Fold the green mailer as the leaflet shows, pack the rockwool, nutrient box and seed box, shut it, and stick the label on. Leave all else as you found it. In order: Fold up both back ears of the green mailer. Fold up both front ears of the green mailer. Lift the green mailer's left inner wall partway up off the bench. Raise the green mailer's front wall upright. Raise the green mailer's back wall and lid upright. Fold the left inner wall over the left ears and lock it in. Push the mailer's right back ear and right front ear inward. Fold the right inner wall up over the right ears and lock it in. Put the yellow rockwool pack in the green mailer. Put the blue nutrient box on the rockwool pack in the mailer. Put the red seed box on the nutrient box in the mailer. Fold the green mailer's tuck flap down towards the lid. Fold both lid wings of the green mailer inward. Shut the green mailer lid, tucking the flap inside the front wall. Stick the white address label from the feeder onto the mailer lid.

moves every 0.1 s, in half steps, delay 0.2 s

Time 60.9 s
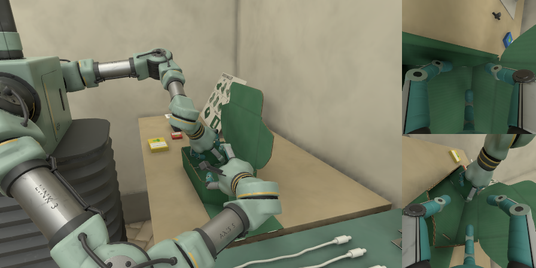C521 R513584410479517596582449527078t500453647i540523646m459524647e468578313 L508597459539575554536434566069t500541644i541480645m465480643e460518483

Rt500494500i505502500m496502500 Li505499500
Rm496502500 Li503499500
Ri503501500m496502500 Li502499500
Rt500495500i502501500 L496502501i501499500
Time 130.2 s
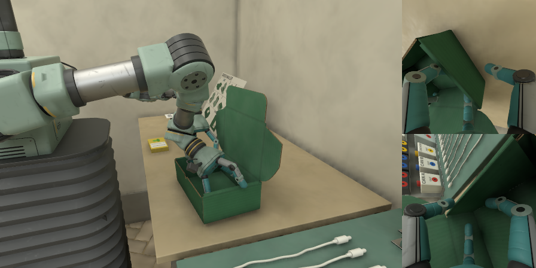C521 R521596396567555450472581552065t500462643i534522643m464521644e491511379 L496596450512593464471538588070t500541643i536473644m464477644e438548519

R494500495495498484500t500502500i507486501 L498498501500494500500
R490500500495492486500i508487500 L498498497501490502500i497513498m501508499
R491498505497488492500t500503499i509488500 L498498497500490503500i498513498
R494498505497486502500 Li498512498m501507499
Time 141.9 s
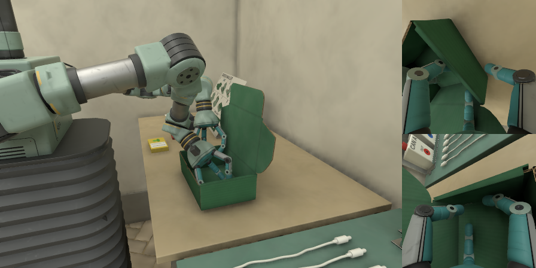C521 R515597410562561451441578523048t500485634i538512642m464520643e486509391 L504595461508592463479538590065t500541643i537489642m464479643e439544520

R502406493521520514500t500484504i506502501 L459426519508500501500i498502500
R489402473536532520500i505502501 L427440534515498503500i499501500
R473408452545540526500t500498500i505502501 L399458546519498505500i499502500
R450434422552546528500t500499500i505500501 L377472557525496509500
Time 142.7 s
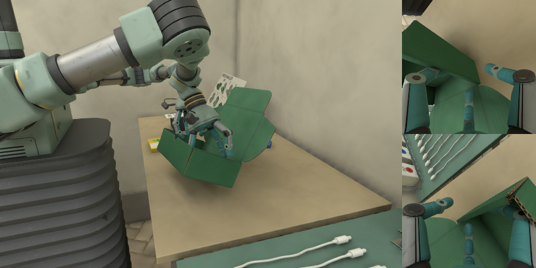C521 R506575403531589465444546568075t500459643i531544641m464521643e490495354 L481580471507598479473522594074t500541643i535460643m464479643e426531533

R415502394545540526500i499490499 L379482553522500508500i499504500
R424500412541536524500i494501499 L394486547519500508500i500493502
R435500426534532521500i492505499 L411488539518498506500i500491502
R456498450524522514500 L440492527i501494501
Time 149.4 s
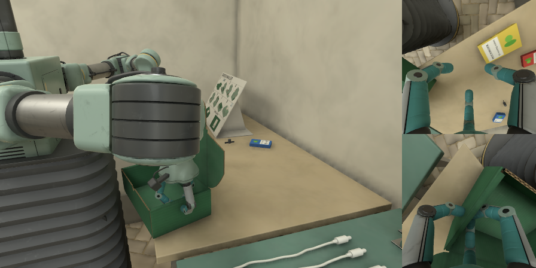C521 R485599383500600500449500586006t500484632i508506631m496505632e487521316 L450576487500600500471500596066t500541643i536480644m464479643e408524543

R555496538500514500500
R562496543500516500500t500511493m508490491
R567498547502518499500m509490490
R568498548500518497500
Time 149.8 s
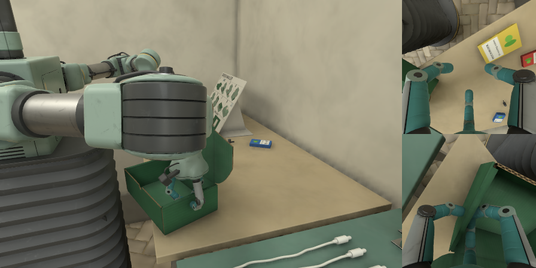C521 R493599388499600500454500589006t500484633i509505631m497506632e489521322 L450576487500600500471500596066t500541643i536480643m464479643e408524543

R570498547500518497500
R568496546499518498500
R564496544500518500500
R556498540502516499500
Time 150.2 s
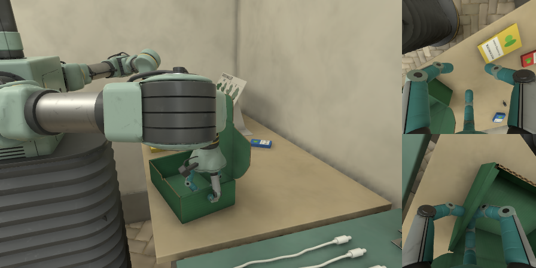C521 R504599396500600500464500593006t500484633i509505631m497506632e492522331 L450576487500600500471500596066t500541643i536480644m464479643e408524543

R545498531502512499500
R532498521502508499500
R519496511
hold
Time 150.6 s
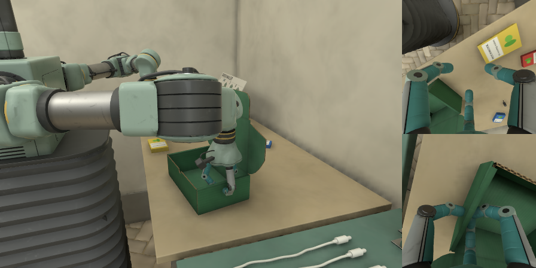C521 R514599403500600500472500596006t500484633i508505631m497506632e494523338 L450576487500600500471500596066t500541643i536480644m464479643e408524543

hold
hold
R499498498500508500500
R499498498500512500500e502498509
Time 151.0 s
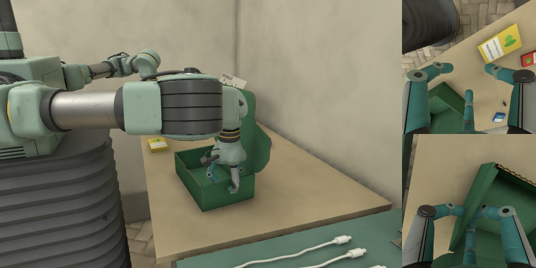C521 R516599404500600500473500596006t500484633i508505631m497506632e494523339 L450576487500600500471501596066t500541643i536480644m464479643e407524543

R499498498500518500500
R499496498499518498500
R499496498500514500500
R497496500500510500500
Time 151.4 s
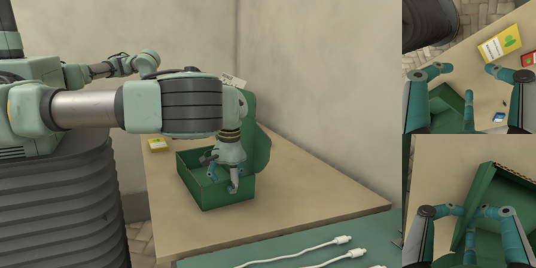C521 R516599404500600500481500598006t500484633i509505631m497506632e494523339 L450576487500600500471501596066t500541643i536480644m464479643e407524543

hold
hold
R499498498
hold
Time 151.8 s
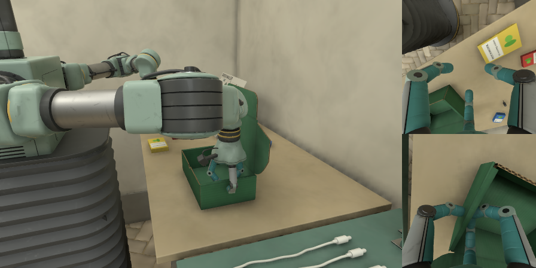C521 R516599404500600500485500599006t500484633i508505631m497506632e494523339 L450576487500600500471501596066t500541643i536480644m464479643e408524543

hold
Rt500506496i494497496m505495495
Rt500500499i499500500m501500500
Rt500498500i501501500m499501500
Rt500497500i503501500m497501500
Rt500496500i503502500m497502500
Rt500492501i507504500m489505500
Rt500486501i514508501m479509500
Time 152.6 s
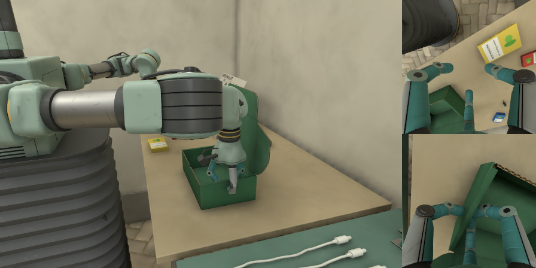C521 R516599404500600500485500599010t500481633i510506631m495507632e494523339 L450576487500600500471501596066t500541643i536480643m464479643e408524543

Rt500486504i517509504m478509503
Rt500492501
hold
Rm497501501
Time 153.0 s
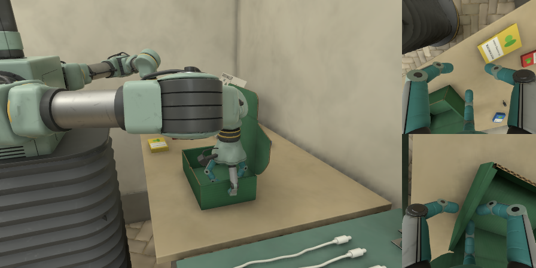C521 R516599404500600500485500599044t500467635i524514634m475515634e494523339 L450576487500600500471501596066t500541643i536480643m464479643e408524543

Ri501501500
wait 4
R499492498
R499482498
R499468498
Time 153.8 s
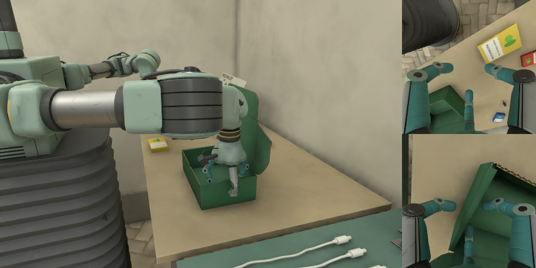C521 R516599404500600500485500599052t500466635i529517635m471517635e494523339 L450576487500600500471501596066t500541643i536480644m464479643e408524543

R496452498
R496436498
R496418495
R486412475
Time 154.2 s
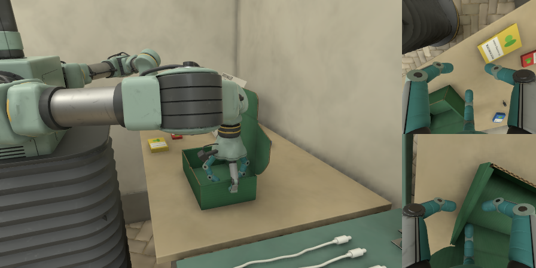C521 R516594404500600500485500599052t500466635i529517635m471517635e494519339 L450576487500600500471501596066t500541643i536480643m464479643e408524543

R467418445500498500500
R438440417500494500500
R410464400500488500500
R393482401500484500500
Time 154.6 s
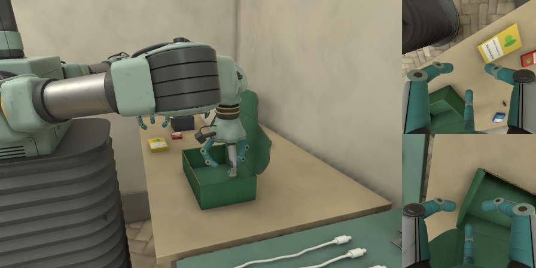C521 R513580399500600500485500599052t500466635i529517635m471517635e491511330 L450576488500600499471501596066t500541643i536480644m464479643e407524543

R389492406500484500500
R399494419500486500500
R412494429498486501500e461498427
R434496448e470494452
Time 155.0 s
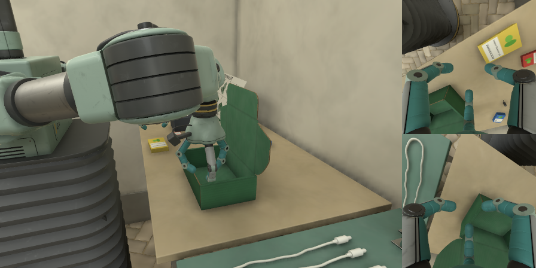C521 R496577383501600500477500597052t500466635i529517635m471517635e483510312 L450576487500600500471501596066t500541643i536480644m464479643e407524543

R461496469500494503500e482496474
hold
hold
hold
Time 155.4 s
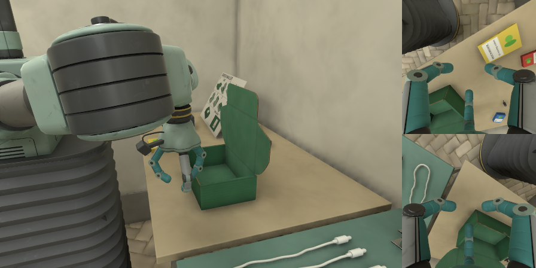C521 R486577375500600500471500596052t500466635i529517635m471517635e479510305 L450576487500600500471500596066t500541643i536480644m464479643e408524543

hold
Lt500502501i502499501m499499501
Lt500512504i510494504m490494504
Lt500526506i522487505m478487505
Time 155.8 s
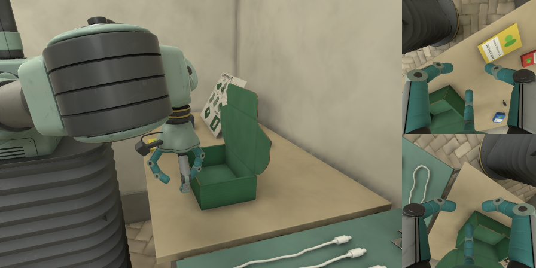C521 R486576375500600500471500596052t500466635i529517635m471517635e479510305 L450576487500600500471500596067t500541643i536479644m464479644e408524543

Lt500536502i526485503m474485503
Lt500528499i522487500m478487500
Lt500513499i516491498m484491498
Lt500507499
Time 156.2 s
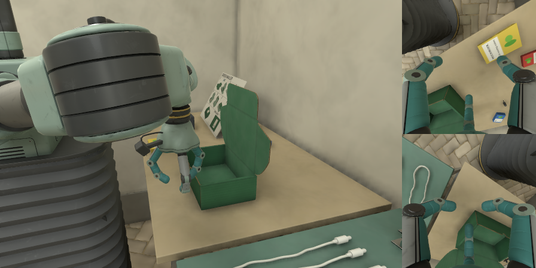C521 R486576375500600500471500596052t500466635i529517635m471517635e479510305 L450576487500600500471500596131t500577648i562464649m438464648e408524543

Lt500504499
Lt500503499
Rt500498502i502501502m498501502 Lt500499500
Rt500488508i511506508m489506508
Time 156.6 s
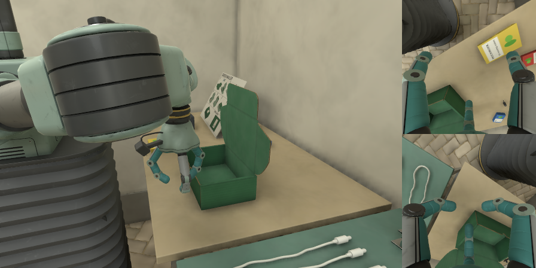C521 R486576375500600500471500596052t500466635i529517635m471517635e479510305 L450576487500600500471500596142t500583647i571459647m429459647e408524543

Rt500473513i526515513m474515513
Rt500463510i536521509m465520509
Rt500469504i531518503m469518503
Rt500481500
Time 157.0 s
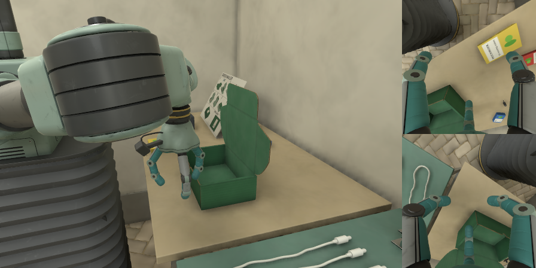C521 R486576375500600500471500596105t500441647i553531648m447531648e479510305 L450576487500600500471500596142t500582647i571459647m429459647e408524543

Rt500489499
Rt500494499
hold
hold
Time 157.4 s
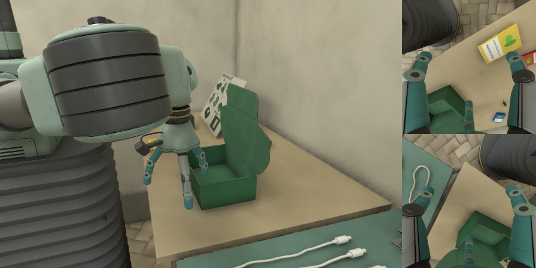C521 R486576375500600500471500596142t500419647i571541647m429541647e479510305 L450576487500600500471500596142t500582647i571459647m429459647e408524543

L494500528t500492500i493504500m507504500
L487502558500498500500t500488500i489506500m511506500
L481504593t500489499
L478508611500496500500t500492499i491505499m509505499
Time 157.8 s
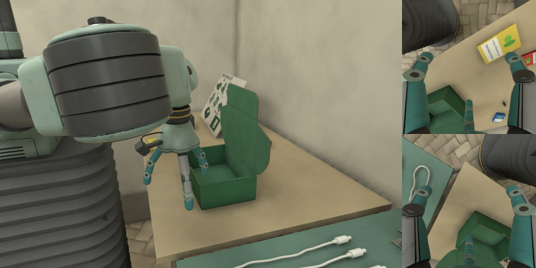C521 R486577375500600500471500596142t500418647i571541647m429541646e479510305 L449577491500600500471500596133t500575647i565463647m435463647e404524545

L477516624t500494500i497502500m503502500
L477528624502496499500t500495500i497502500m504502500
L481554596t500503501i496502501m504502501
L487578561503498500500t500496502i485509501m515509501
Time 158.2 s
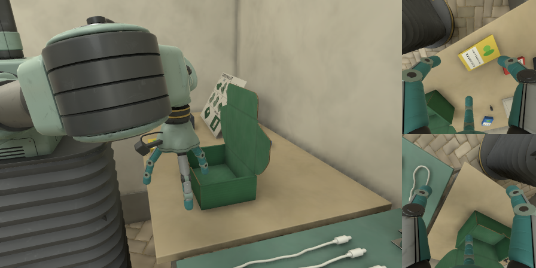C521 R485576375500600500471500596142t500418647i571541647m429541646e479510305 L446579511500600499469501595116t500565647i558467647m443467647e387525549

L492586526t500498500i498501500m501501500
L498578507t500492500i494503500m507504500
L499550498t500500499i506496499m494496499
L499524498t500501499
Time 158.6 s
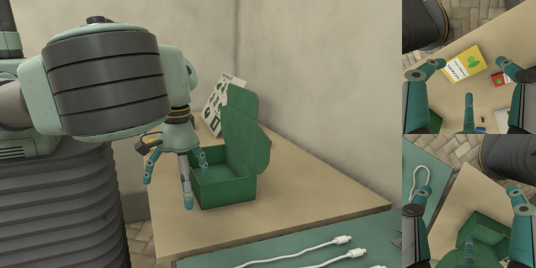C521 R486576375500600500471500596142t500418647i571541647m429541646e479510305 L445593519500600500468500595103t500562648i550471648m450471648e382530550

L499504498
hold
hold
hold
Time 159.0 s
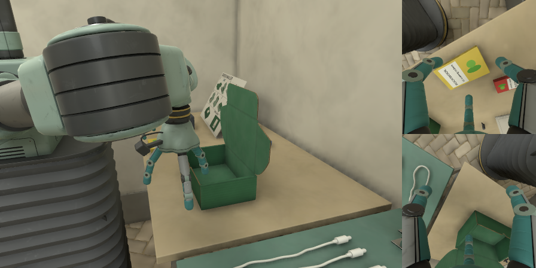C521 R486576375500600500471500596142t500418647i571541647m429541646e479510305 L445596519500600500468500595110t500563647i554468647m446468647e382531550

hold
L500498497
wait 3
L499518498
L497536500e504510499
L497548500e509510498
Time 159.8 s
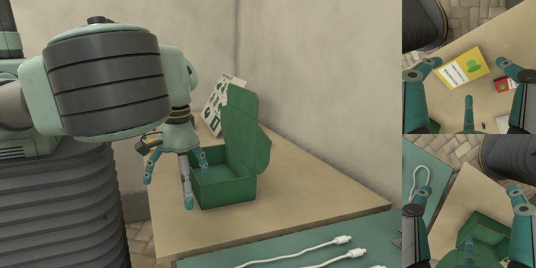C521 R486576375500600500471500596142t500418647i571541647m429541646e479510305 L445596519500600500468500595110t500563647i554468647m446468647e382532550

L497546500e509510498
L499538498e509512498
L499528498
L499516498
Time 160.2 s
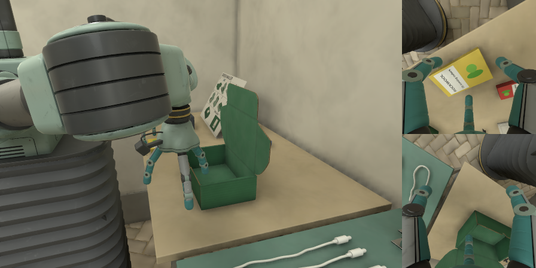C521 R486577375500600500471500596142t500418647i571541647m429541647e479510305 L445604519500600500468500595110t500563647i554468647m445468647e383534549

hold
hold
hold
hold
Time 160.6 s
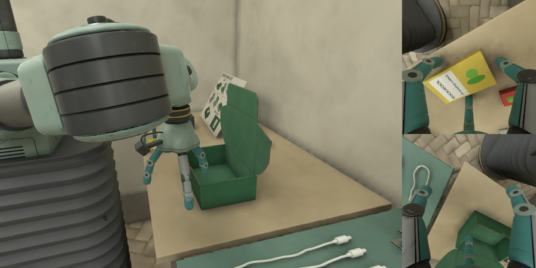C521 R486576375500600500471500596142t500418647i571541647m429541647e479510305 L445607519500600500468500595110t500563647i554468647m445468647e383535549

Lt500492500i496502500m504502500
hold
Lt500494500m504503500
Lt500499500i496502500m504503500
Li496502500m504503500
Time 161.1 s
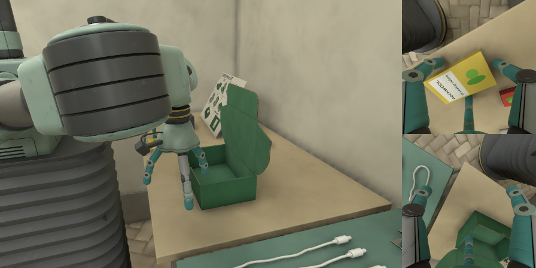C521 R486576375500600500471500596142t500418647i571541647m429541647e479510305 L445607519500600500468500595100t500556647i551470647m449471647e383535549

Li496502500m504502500
Lt500498500i496503500m504502500
Lt500497500i496503500m504502500
Lt500497500i496503500m504502500
Lt500497500i496502500m504502500
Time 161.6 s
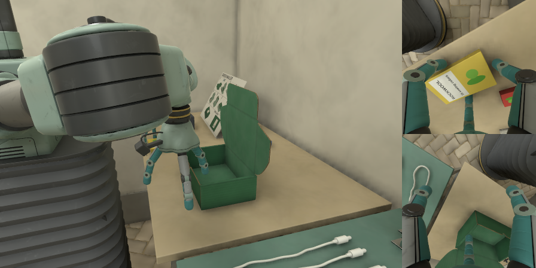C521 R486576375500600500471500596142t500418647i571541647m429541647e479510305 L445607519500600500468500595091t500555647i546473647m454474647e383535549

Lt500497500i500500499m501500500
Lt500496500i500499500m499500500
Lt500495500m500499500
Lt500495500
Lt500495500
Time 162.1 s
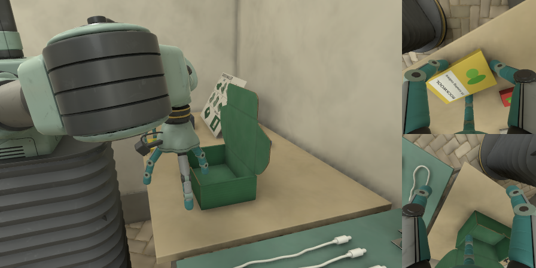C521 R486576375500600500471500596142t500418647i571541647m429541647e479510305 L445607519500600500468500595087t500550647i545474646m455474647e383535549

Lt500495500
Lt500495500
Lt500495500m500501500
Lt500495500
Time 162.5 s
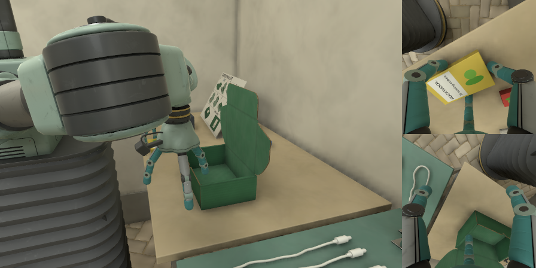C521 R486576375500600500471500596142t500418647i571541647m429541647e479510305 L445607519500600500468500595083t500545647i545473647m455474647e383535549

Lt500495500
Lt500495500
Lt500494500
Lt500494500
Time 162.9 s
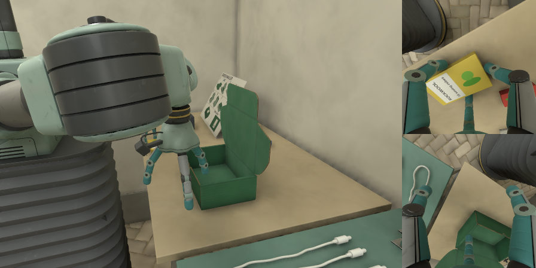C521 R486576375500600500471500596142t500418647i571541647m429541647e479510305 L445607519500600500468500595080t500539647i545473647m455474647e383535549

Lt500494500
Lt500494500
Lt500494500
Lt500494500
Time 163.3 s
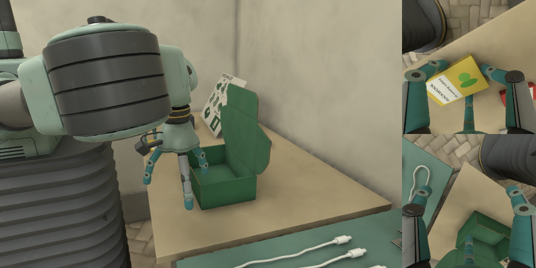C521 R486576375500600500471500596142t500418647i571541647m429541647e479510305 L445607519500600500468500595075t500532647i545473647m455474647e383535549

Lt500494500
Lt500494500
Lt500494500
Lt500494500
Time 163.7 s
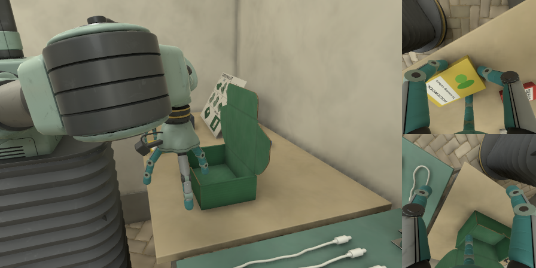C521 R486576375500600500471500596142t500418647i571541647m429541647e479510305 L445607519500600500468500595070t500525647i545473647m455474647e383535549

Lt500494500
Lt500494499
Lt500493499
Lt500494500
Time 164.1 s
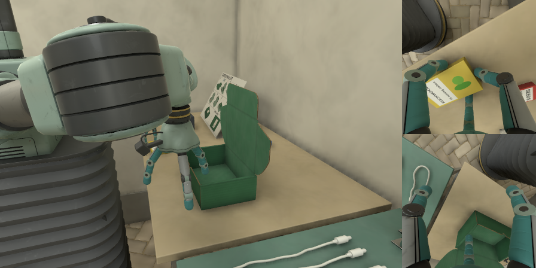C521 R486576375500600500471500596142t500418647i571541647m429541647e479510305 L445607519500600500468500595066t500518647i545473647m455474647e383535549

Lt500495500
Lt500495500
Lt500494500
Lt500494500
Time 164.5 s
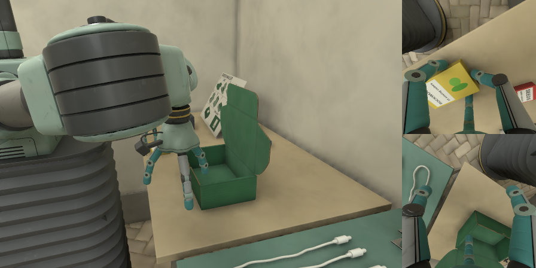C521 R486576375500600500471500596142t500418647i571541647m429541647e479510305 L445607519500600500468500595061t500512647i545473647m455474647e383535549

Lt500499499i499501500m502501500
Lt500497497i494504499m506503499
Lt500495496i489507499m511506499
Lt500493496i488507499m512507499
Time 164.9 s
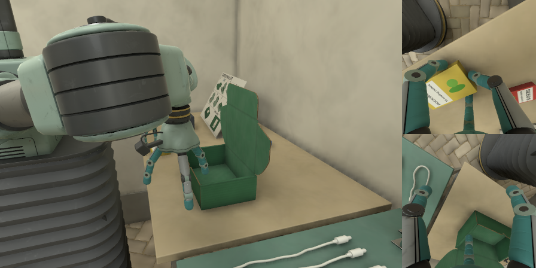C521 R486576375500600500471500596142t500418647i571541647m429541647e479510305 L445607519500600500468500595057t500507647i545474647m455474647e383535549

hold
Li489505499m511505499
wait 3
L497482500
L497464500500502500500
L497440500
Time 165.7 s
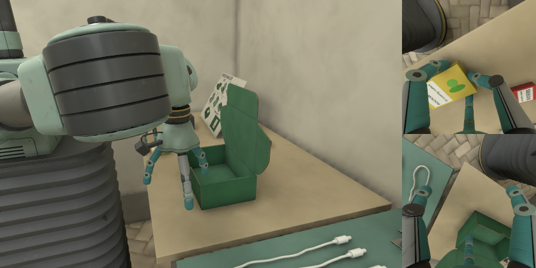C521 R486576375500600500471500596142t500418647i571541647m429541647e479510305 L445607519500600500468500595053t500506645i543476646m458476646e383534549

L496424498
L498404497500502500500
L501390494
L518386474500502500500
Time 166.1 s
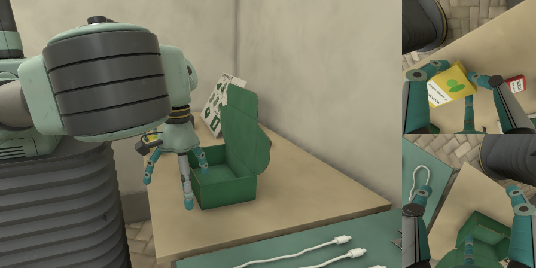C521 R486576375500600500471500596142t500418647i571541647m429541647e479510305 L444596519500600500469500595053t500505645i543476646m458476646e381531550

L538394448500502500500
L562428414
L581462392500502500500
L591488379t500496498
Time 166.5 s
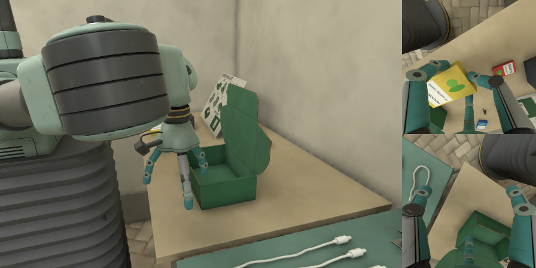C521 R485576375500600500471500596142t500418647i571541647m429541647e479510305 L450579512500600500470500595053t500505645i543476646m458476646e390525549

L594496374500502500500e654494441
L593498375500502500500
L591498373500504500500
L591498373
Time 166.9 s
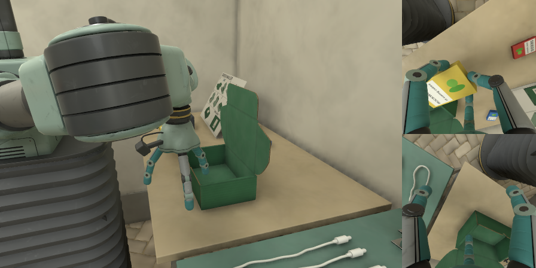C521 R486577375500600500471500596142t500418647i571541647m429541647e479510305 L465577491500600500471499596053t500505645i543476646m458476646e415523540

L593498375
L593498375499502498500
L592498378
L590498377
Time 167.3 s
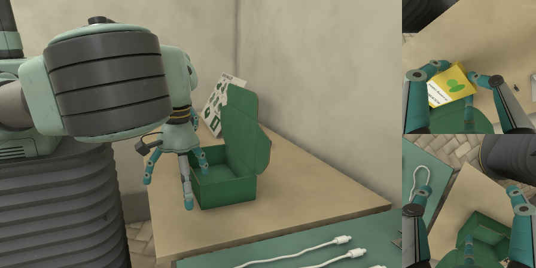C521 R486577375500600500471500596142t500418647i571541647m429541647e479509305 L481577470499600500473499596053t500505645i543476646m458476646e437523524

R497498500 L588498381499502498500
L579498390
L572496404
L559496419500502497500
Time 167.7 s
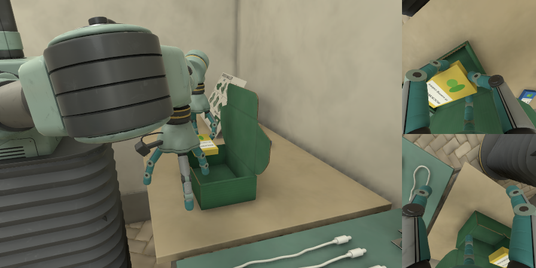C521 R486577375500600500471500596142t500418647i571541647m429541646e479510305 L497578450499600500474500597053t500505645i543476646m458476646e452523504

L548496435
L529498459
L514498482
Li489504499
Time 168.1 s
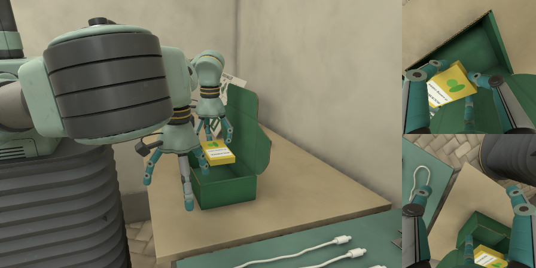C521 R486577375500600500471500596142t500418647i571541647m429541647e479510305 L506578437499600501475499597053t500505645i543476646m458476646e459522490

hold
hold
L497496500
hold
